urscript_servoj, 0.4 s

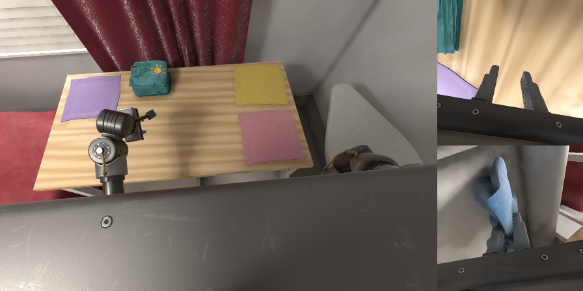R joints 29 26 -124 101 25 -44 -74, 206 -44 792, 26 49 -83, 0 86 51, 10. L joints 3 0 5 111 -21 -85 -68, 509 260 960, 47 0 -88, -88 -9 -46, 35. Torso joints 944. Base. Camera 110 -5 1616, 40 -4 -91, -9 -100 0
servoj([0.5136, 0.4505, -2.1596, 1.7650, 0.4346, -0.7636, -1.2932]) # right
rq_move(232) # right
servoj([0.0463, -0.0041, 0.0868, 1.9298, -0.3717, -1.4854, -1.1870]) # left
rq_move(173) # left
set_torso([0.944])
set_base([0.000, 0.000, 0.0000])

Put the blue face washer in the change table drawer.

servoj([0.4799, 0.5020, -2.1304, 1.7040, 0.4223, -0.6389, -1.2958]) # right
rq_move(242) # right
servoj([0.0464, -0.0036, 0.0862, 1.9288, -0.3715, -1.4848, -1.1866]) # left
set_base([0.000, 0.000, 0.0001])
